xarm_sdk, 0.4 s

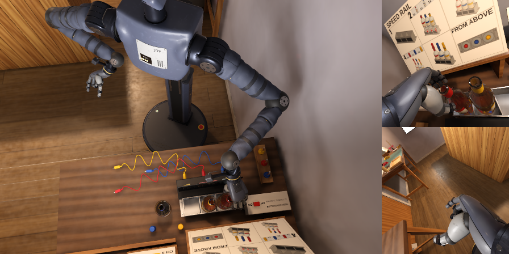R 220 -333 164, 82 3 -57, -20 -92 -35, 53, tips 15 0 124, 15 93 125, 6 43 74, -10 40 66, -22 39 59. L 481 483 207, 16 -2 -99, -66 -75 -9, 55, tips 15 -12 125, 21 -82 125, 4 -82 126, -13 -82 122, -27 -84 109. Base. Camera 639 341 1350, -33 -11 -94, -36 93 2
right.set_servo_cartesian([219.6, -332.8, 164.2, -148.4, -48.4, -37.1])
right.set_gripper_position(470)
right.move_thumb(14.7, 0.1, 124.3)
right.move_index(15.0, 93.1, 125.3)
right.move_middle(6.5, 43.2, 74.3)
right.move_ring(-10.1, 40.2, 66.2)
right.move_little(-21.6, 39.0, 59.4)
left.set_servo_cartesian([480.9, 483.0, 207.1, -174.9, -7.7, -42.1])
left.set_gripper_position(487)
left.move_thumb(15.0, -11.8, 124.5)
left.move_index(20.9, -81.8, 125.3)
left.move_middle(3.6, -81.8, 125.5)
left.move_ring(-12.5, -82.1, 121.9)
left.move_little(-27.2, -83.7, 109.1)
base.move(0.0, 0.0, 0.0)

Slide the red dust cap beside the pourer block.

right.set_servo_cartesian([219.6, -332.8, 164.3, -148.4, -48.4, -37.1])
right.set_gripper_position(468)
right.move_thumb(14.7, 0.2, 124.3)
right.move_index(15.1, 93.3, 125.3)
right.move_ring(-10.1, 40.2, 66.4)
right.move_little(-21.4, 39.1, 59.5)
left.set_servo_cartesian([481.0, 483.1, 228.9, -174.9, -7.7, -42.1])
left.set_gripper_position(489)
left.move_thumb(15.1, -11.9, 124.6)
left.move_index(20.7, -82.5, 125.0)
left.move_middle(3.6, -82.0, 125.5)
left.move_ring(-12.5, -82.8, 122.0)
left.move_little(-27.2, -83.9, 109.1)
